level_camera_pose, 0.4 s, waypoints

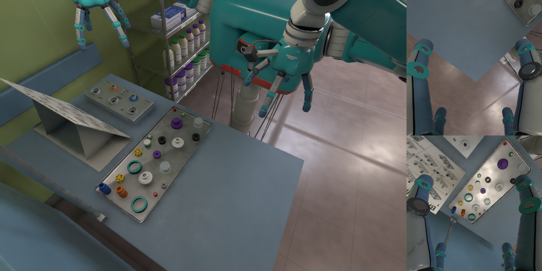R -248 264 520, 0 100 0, 83 0 -56, 126, tips 0 -73 123, 72 0 123, 0 72 123, -72 0 123. L 179 300 344, 0 100 0, -83 0 56, 126, tips 0 73 123, 73 0 123, 0 -73 123, -73 0 123. Base. Camera 1578, 3 81 59, 100 -3 0
R438566380500600500583500444126t500500500i500500500m500500500r500500500 L545575336500600500417500556126t500500500i500500500m500500500r500500500 B500500500

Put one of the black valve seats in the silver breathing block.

L544575336500600500417500556126 B511495557
